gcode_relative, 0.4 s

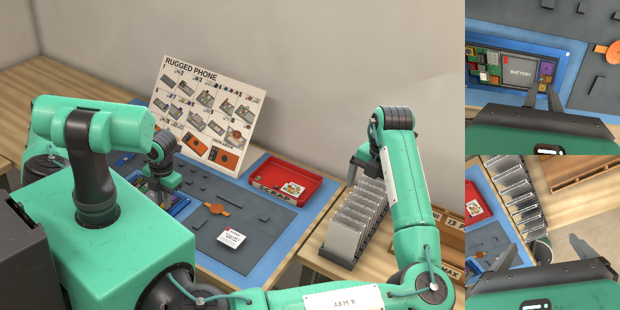R 648 -246 237, 0 0 -100, 0 -100 0, 110. L 393 254 30, 0 0 -100, 18 -98 0, 21. Base. Camera -246 -593 996, 59 54 -60, 70 -72 5

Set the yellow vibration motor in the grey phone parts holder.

T2 G91 G1 X0.0 Y-0.2 Z-0.4 A0.0 B0.0 C0.0 S9.3
